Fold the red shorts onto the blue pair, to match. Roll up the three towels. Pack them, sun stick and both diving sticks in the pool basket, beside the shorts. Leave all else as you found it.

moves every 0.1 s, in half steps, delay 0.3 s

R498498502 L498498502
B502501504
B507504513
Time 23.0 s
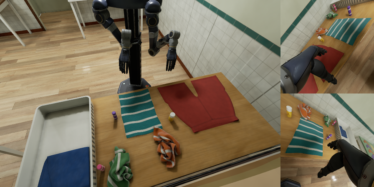C553 R471671442500600500485500401096t515488623i521606624m504606625r487607622l472604602e461673523 L555682462500600500515500599096t515512623i521394624m504394625r487393622l472396602e529688524

B514508525
B520512538
B526515549
B531518558
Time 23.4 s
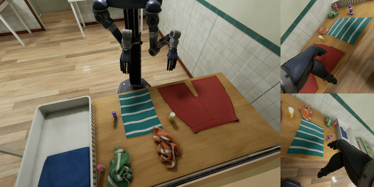C553 R476670440500600500489500401096t515488623i521606624m504606625r487607622l472604602e464672519 L559681463500600500511500599096t515512623i521394624m504394625r487393622l472396602e532688523

B534521565
B536523570
B538524573
B539525574
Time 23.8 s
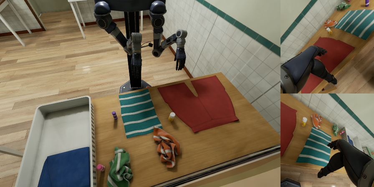C553 R502670427500600500507500400096t515488623i521606624m504606625r487607622l472604602e475672504 L580682464500600500493500600096t515512623i521394624m504394625r487393622l472396602e542688520

B538524572
B535522568
B532520562
B528517554
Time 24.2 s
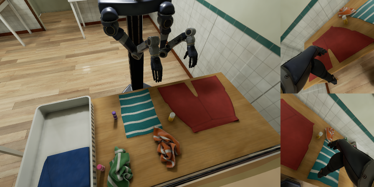C553 R538671419500600500529500404096t515488623i521606624m504606625r487607622l472604602e494672488 L606682473500600500471500596096t515512623i521394624m504394625r487393622l472396602e556688518

B523514544
B517510533
B511506521
hold
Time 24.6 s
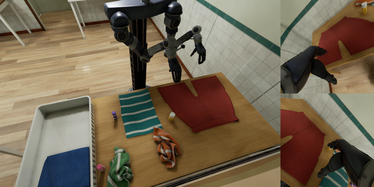C553 R565670419500600500545500411096t515488623i521606624m504606625r487607622l472604602e511672479 L623682484500600500455500589096t515512623i521394624m504394625r487393622l472396602e566688519

hold
hold
hold
hold
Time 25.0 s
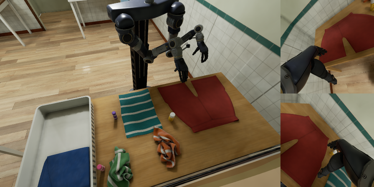C553 R571670420500600500548500412096t515488623i521606624m504606625r487607622l472604602e514673478 L626682486500600500452500588096t515512623i521394624m504394625r487393622l472396602e568688520

hold
R498500500
hold
hold
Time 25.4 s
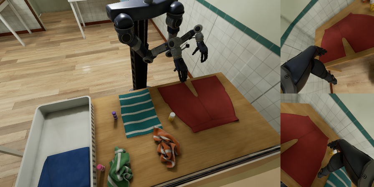C553 R571671420500600500548500412096t515488623i521606624m504606625r487607622l472604602e514672478 L626682486500600500452500588096t515512623i521394624m504394625r487393622l472396602e568688520

hold
hold
B504502507
B510505518
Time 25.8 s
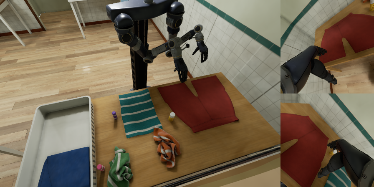C553 R571670420500600500548500412096t515488623i521606624m504606625r487607622l472604602e514672478 L626682486500600500452500588096t515512623i521394624m504394625r487393622l472396602e568688520

B517509531
B523513543
B529517553
B533520561
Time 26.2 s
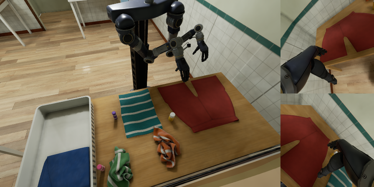C553 R578670421500600500553500415096t515488623i521606624m504606625r487607622l472604602e519672476 L630681490500600500447500585096t515512623i521394624m504394625r487393622l472396602e571688521

B537521567
B539522572
B539524574
B538524573
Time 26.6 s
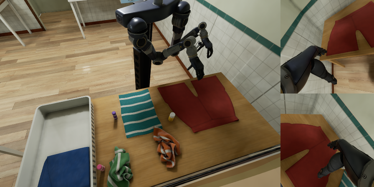C553 R608671427500600500567500426096t515488623i521606624m504606625r487607622l472604602e539672470 L646682505500600500433500574096t515512623i521394624m504394625r487393622l472396602e582688524

B537522570
B535520565
B531518557
B526515548
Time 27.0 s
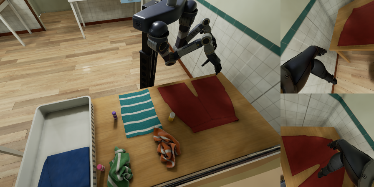C553 R641671443499600500582500443096t515488623i521606624m504606625r487607622l472604602e564672469 L660682527500600500418500557096t515512623i521394624m504394625r487393622l472396602e593688531

B521512538
B514508526
B507503513
hold
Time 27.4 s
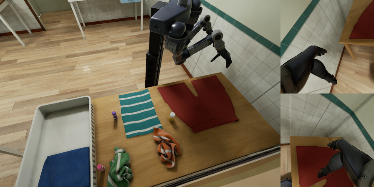C553 R661671457499600500590500456096t515488623i521606624m504606625r487607622l472604602e581673472 L667682543500600500410500544096t515512623i521394624m504394625r487393622l472396602e600688537

hold
hold
hold
hold
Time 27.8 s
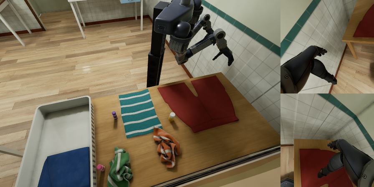C553 R663670459500600500591500458096t515488623i521606624m504606625r487607622l472604602e583673472 L667682546500600500409500542096t515512623i521394624m504394625r487393622l472396602e601688538

hold
hold
hold
hold
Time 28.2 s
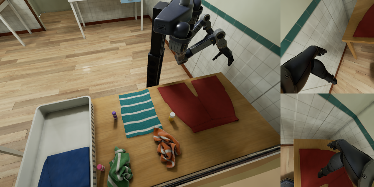C553 R663671460499600500591500458096t515488623i521606624m504606625r487607622l472604602e583672472 L668682546500600500409500542096t515512623i521394624m504394625r487393622l472396602e601688538

hold
R498504500 L498504500e500506502
R498518498e500520500 L498518498e500520502
R498534498e500534500 L498534498e500534500
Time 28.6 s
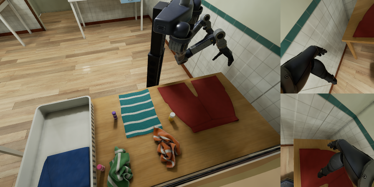C553 R663670459500600500591500458096t515488623i521606624m504606625r487607622l472604602e583672472 L668682546500600500409500542096t515512623i521394624m504394625r487393622l472396602e601688538

R498544498e500542498 L498542498e499542496
R498544498e500542498 L498544498e499542496
R498536498e502538502 L498536498e501540504
R496520499e505526503 L496522499e504528509
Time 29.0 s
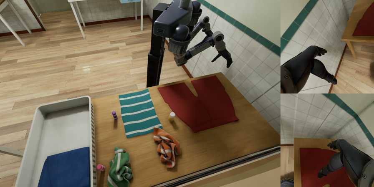C553 R663678460500600500591500458096t515488623i521606624m504606625r487607622l472604602e583679472 L668689546500600500409500542096t515512623i521394624m504394625r487393622l472396602e601695538

Le503512505
L498498500
R498500498
hold
